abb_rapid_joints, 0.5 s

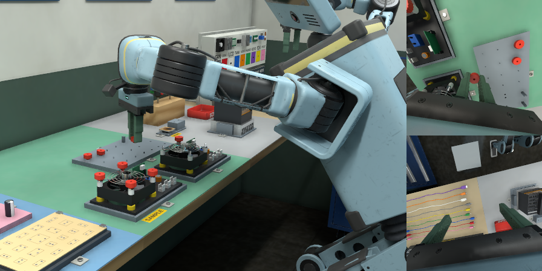R joints 45 126 4 102 128 -96 12, 376 -480 273, 0 0 -100, 0 100 0, 110. L joints 147 51 -110 99 -76 86 106, 538 297 92, 1 0 -100, 88 -48 1, 19. Torso joints 296. Base. Camera -185 1335 470, 43 -86 -28, -89 -46 4
T_ROB_R: MoveAbsJ [45.0,125.8,3.6,102.4,128.0,-96.2,12.1], vmax, fine, tool0;
T_ROB_R: g_MoveTo 110.0;
T_ROB_L: MoveAbsJ [147.4,51.1,-110.0,99.0,-76.3,86.0,106.2], vmax, fine, tool0;
T_ROB_L: g_MoveTo 19.5;
Set_torso [296.2];
Set_base [0.0,0.0,0.0];

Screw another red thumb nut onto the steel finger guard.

T_ROB_R: MoveAbsJ [44.9,125.9,3.6,102.3,128.1,-96.3,12.1], vmax, fine, tool0;
T_ROB_L: MoveAbsJ [153.3,56.7,-111.1,115.5,-74.4,86.7,150.4], vmax, fine, tool0;
T_ROB_L: g_MoveTo 0.0;
